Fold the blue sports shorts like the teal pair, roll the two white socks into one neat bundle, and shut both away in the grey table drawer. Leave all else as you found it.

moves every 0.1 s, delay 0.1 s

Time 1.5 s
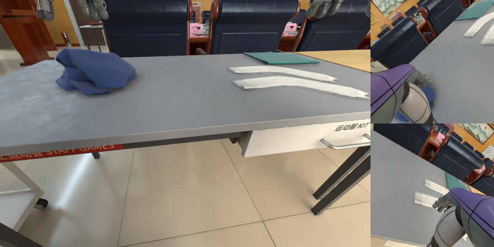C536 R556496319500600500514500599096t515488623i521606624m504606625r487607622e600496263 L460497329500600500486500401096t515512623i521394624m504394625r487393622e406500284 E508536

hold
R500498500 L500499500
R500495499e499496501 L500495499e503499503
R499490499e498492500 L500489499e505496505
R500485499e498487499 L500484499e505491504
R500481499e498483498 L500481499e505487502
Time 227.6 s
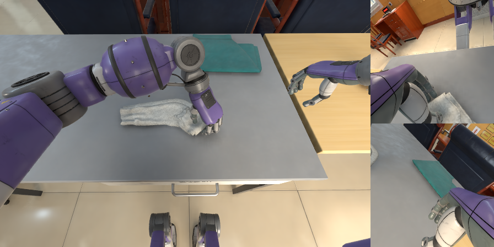C560 R588585327501600500460500591037t515521624i521572625m504573625r488572621e623501245 L514603313493599508432489572025t515475624i521435626m504435625r487437622e437557301 E500560

L497499503496500496500i500506500m500505500r500506500
L497499503495500495500t500496500i500506500m500505500r500505500
L497499504494500494500t500496500i500506500m500506500r500505500
L496499504493500494500i500506500m500506500r500505500
L496499504494500494500t499496501i500506500m500506500r500505500
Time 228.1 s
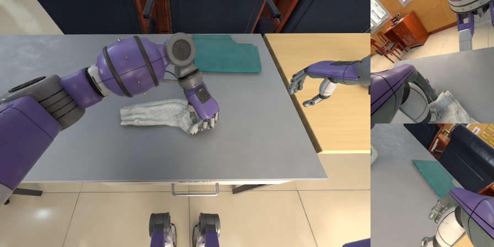C560 R588585327501600500460500591037t515521624i521572625m504573625r488572621e623501245 L513603314502600498431503573012t515469624i521443626m504442626r487444622e435559299 E500560

L497500503495500495500t500496500i500507499m500506499r500505500
L497500503495500496500t500495500i500507499m500506499r500505500
L498500502497500497500t500494500i500506499m500506500r500505500
L499500501498500498500t500494500i500506499m500505500r500504500
Lt500492499m500506499
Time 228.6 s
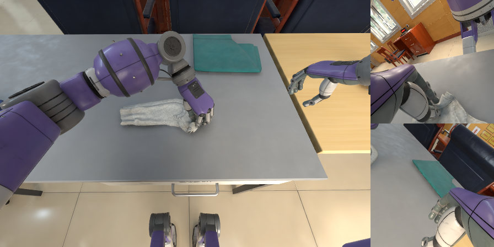C560 R588585327501600500460500591037t515521624i521572625m504573625r488572621e623501245 L512602315509599491432513572003t515466626i522449626m504449627r487451622e434561298 E500560

L500500501t501487496i499508497m500505497
Lt503470487i497517492m501510494
L500500500t506456475i496526486m502514491
Lt507453472i495529484m502515491
hold
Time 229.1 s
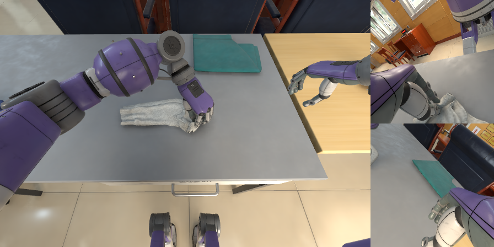C560 R588585327501600500460500591037t515521624i521572625m504573625r488572621e623501245 L512602315509599491432513572000t515463625i522449626m504450626r487453622e434561298 E500560

hold
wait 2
L498497502499498499500m501515491
L496493503498496498500t506454472m501516491
L494491503497495497500e490497499
L495491503497496497500
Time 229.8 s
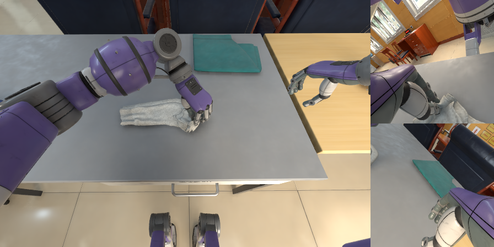C560 R588585327501600500460500591037t515521624i521572625m504573625r488572621e623501245 L511600316512599488429517568000t515463625i522449626m504451626r487453622e432560298 E500560

L497495502
Lm502516491
L500500500500499500500
Lt507453472
hold
